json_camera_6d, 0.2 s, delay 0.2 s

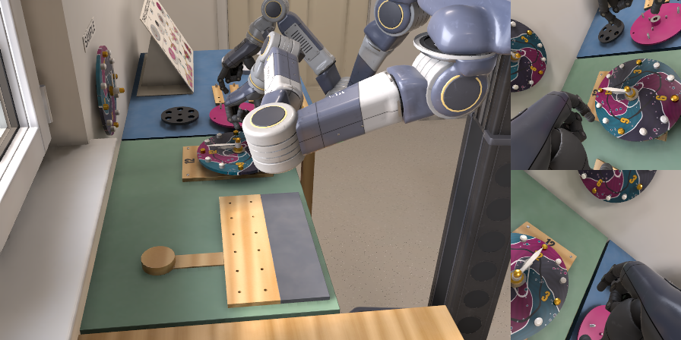R -40 -222 1530, 10 84 53, -99 12 0, 42, tips 13 8 119, 15 87 120, 6 44 73, -10 40 65, -22 39 56. L -13 -97 1322, 7 88 48, 78 25 -57, 40, tips 14 -10 119, 15 -86 120, 6 -44 73, -10 -40 66, -21 -40 58. Base. Camera 760, -1 -85 -52
{"right": {"position": [-0.040, -0.222, 1.530], "rotation": [0.066, 0.527, -0.847, -0.993, 0.117, -0.004], "gripper": 0.042, "thumb": [0.013, 0.008, 0.119], "index": [0.015, 0.087, 0.120], "middle": [0.006, 0.044, 0.073], "ring": [-0.010, 0.040, 0.065], "little": [-0.022, 0.039, 0.056]}, "left": {"position": [-0.013, -0.097, 1.322], "rotation": [0.621, -0.415, 0.665, 0.780, 0.247, -0.575], "gripper": 0.040, "thumb": [0.014, -0.010, 0.119], "index": [0.015, -0.086, 0.120], "middle": [0.006, -0.044, 0.073], "ring": [-0.010, -0.040, 0.066], "little": [-0.021, -0.040, 0.058]}, "base": [0.000, 0.000, 0.000]}

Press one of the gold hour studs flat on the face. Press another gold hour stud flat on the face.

{"right": {"position": [-0.021, -0.259, 1.541], "rotation": [0.066, 0.525, -0.849, -0.993, 0.121, -0.002], "gripper": 0.045, "thumb": [0.015, 0.007, 0.119], "index": [0.015, 0.088, 0.120], "middle": [0.006, 0.044, 0.074], "ring": [-0.010, 0.040, 0.065], "little": [-0.021, 0.039, 0.059]}, "left": {"position": [0.012, -0.105, 1.288], "rotation": [0.622, -0.414, 0.665, 0.779, 0.242, -0.578], "gripper": 0.043, "thumb": [0.014, -0.007, 0.119], "index": [0.015, -0.087, 0.120], "middle": [0.006, -0.043, 0.074], "ring": [-0.010, -0.040, 0.066], "little": [-0.021, -0.039, 0.060]}, "base": [0.000, 0.000, 0.000]}
